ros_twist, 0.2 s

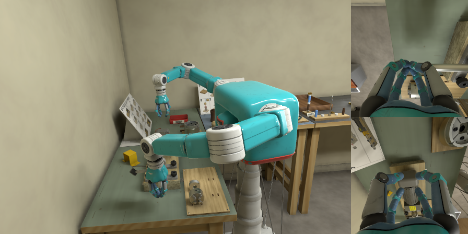R 404 -335 201, -1 0 -100, -49 87 0, 38, tips 0 -26 123, 26 0 123, 0 26 123, -26 0 123. L 496 244 74, 0 0 -100, 60 -80 0, 2, tips 0 7 123, 9 0 124, 0 -8 124, -9 0 124. Base. Camera 501 958 634, -12 -93 -33, -98 16 -8

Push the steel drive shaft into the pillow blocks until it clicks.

right_twist: {linear: {x: 0.000, y: 0.000, z: 0.000}, angular: {x: 0.00, y: 0.00, z: 0.00}}
right_gripper: {position: 0.038}
right_thumb: {thumb_x: 0.000, thumb_y: 0.000, thumb_z: 0.000}
right_index: {index_x: 0.000, index_y: 0.000, index_z: 0.000}
right_middle: {middle_x: 0.000, middle_y: 0.000, middle_z: 0.000}
right_ring: {ring_x: 0.000, ring_y: 0.000, ring_z: 0.000}
left_twist: {linear: {x: -0.002, y: -0.025, z: 0.001}, angular: {x: 0.00, y: 0.00, z: 0.00}}
left_gripper: {position: 0.000}
left_thumb: {thumb_x: 0.000, thumb_y: 0.000, thumb_z: 0.000}
left_index: {index_x: 0.000, index_y: 0.000, index_z: 0.000}
left_middle: {middle_x: 0.000, middle_y: 0.000, middle_z: 0.000}
left_ring: {ring_x: 0.000, ring_y: 0.000, ring_z: 0.000}
cmd_vel: {linear: {x: 0.000, y: 0.000}, angular: {z: 0.00}}
